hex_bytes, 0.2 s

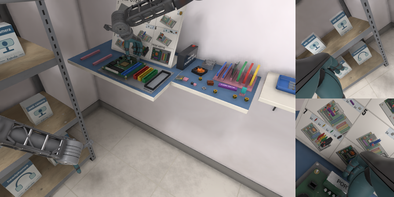R -83 443 892, -3 100 -3, 53 4 85, 42, tips 15 18 124, 21 76 125, 4 76 125, -13 76 122. L -341 732 425, 0 100 -1, 81 -1 -58, 96, tips 15 12 123, 21 -106 124, 4 -106 125, -13 -107 122. Camera 1364, 0 64 77, 100 0 0

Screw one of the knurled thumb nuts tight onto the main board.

8027FB78E8008008008EC80080080080080080080080080080D8017FF800800800800800800000800800800800800800800800800800800800
